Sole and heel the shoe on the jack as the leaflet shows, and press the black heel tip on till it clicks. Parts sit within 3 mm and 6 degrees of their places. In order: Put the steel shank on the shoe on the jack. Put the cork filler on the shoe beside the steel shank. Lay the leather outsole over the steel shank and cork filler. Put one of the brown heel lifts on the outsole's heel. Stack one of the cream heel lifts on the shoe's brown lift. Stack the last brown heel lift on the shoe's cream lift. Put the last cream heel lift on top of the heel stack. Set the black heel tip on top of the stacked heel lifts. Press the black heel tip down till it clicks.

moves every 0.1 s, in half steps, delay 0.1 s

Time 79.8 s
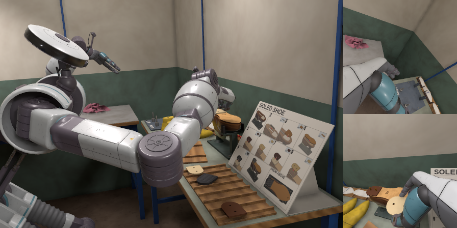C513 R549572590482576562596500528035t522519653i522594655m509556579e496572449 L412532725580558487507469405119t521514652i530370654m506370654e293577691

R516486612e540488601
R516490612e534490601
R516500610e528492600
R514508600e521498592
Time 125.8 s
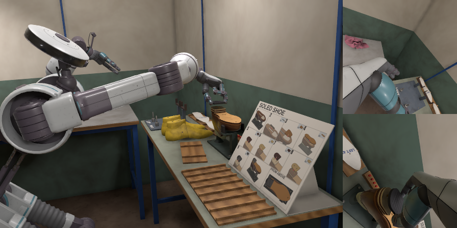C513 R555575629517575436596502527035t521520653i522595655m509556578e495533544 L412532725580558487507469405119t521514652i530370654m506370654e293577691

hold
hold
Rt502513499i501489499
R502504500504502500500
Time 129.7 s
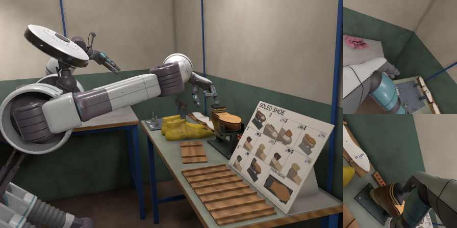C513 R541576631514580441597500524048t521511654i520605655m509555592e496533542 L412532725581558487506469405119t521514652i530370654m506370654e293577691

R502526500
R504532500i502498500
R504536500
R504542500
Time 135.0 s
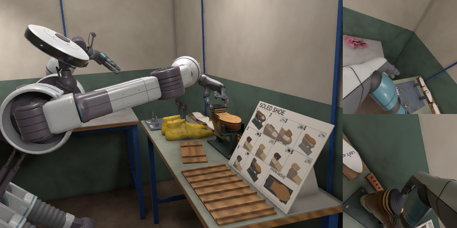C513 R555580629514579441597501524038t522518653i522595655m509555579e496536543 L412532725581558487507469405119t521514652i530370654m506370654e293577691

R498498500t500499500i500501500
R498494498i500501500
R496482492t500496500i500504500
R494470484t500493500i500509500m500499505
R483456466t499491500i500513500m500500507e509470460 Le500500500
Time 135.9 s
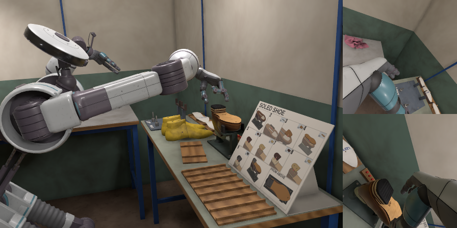C513 R549567617515579441597500524061t521503653i522614655m509554589e499524526 L412532725581558487506469405119t521514652i530370654m506370654e293577691

R459450409t500489500i500510500e484398406
R457454409t500489499i500509499e489428408
R459462413i500507498e495460412
R465468423e497476422
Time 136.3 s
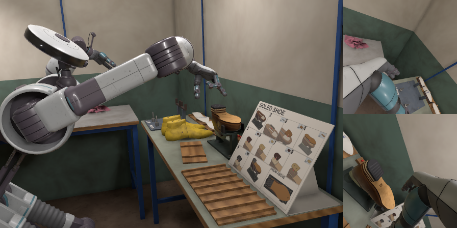C513 R541558598515579441597500524081t521489652i521626654m509555593e497508507 L411532725581558487506469405119t521514652i530370654m506370654e293577691

R471474434e497484434
R475480450e495486450
R481484464
R490492480
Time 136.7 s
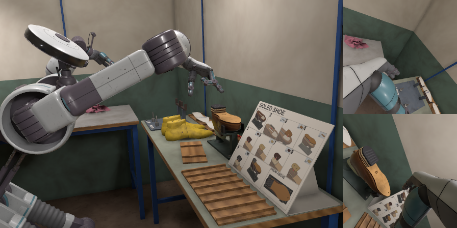C513 R535553586515580441597500524085t522487652i521630653m509555593e496505496 L412532724581558487506469405119t521514652i530370654m506370654e293577691

hold
hold
hold
hold
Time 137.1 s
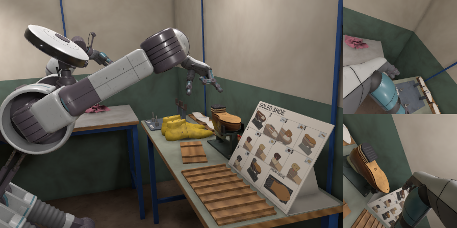C513 R534552584514579441597500524085t522487652i521630653m509555593e496505495 L412532725581558487507469405119t521514652i530370654m506370654e293577691

hold
hold
hold
hold
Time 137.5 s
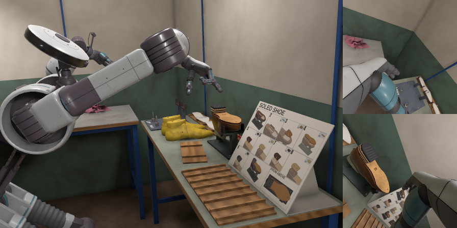C513 R534552584514579441597501524085t522487652i521630653m509555593e496505495 L412532725581558487507469405119t521514652i530370654m506370654e293577691

hold
hold
hold
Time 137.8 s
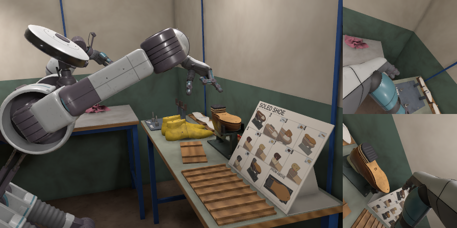C513 R534552584514579441597501524085t522487652i521630653m509555593e496505495 L412532725581558487507469405119t521514652i530370654m506370654e293577691

hold
hold
hold
hold
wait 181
done
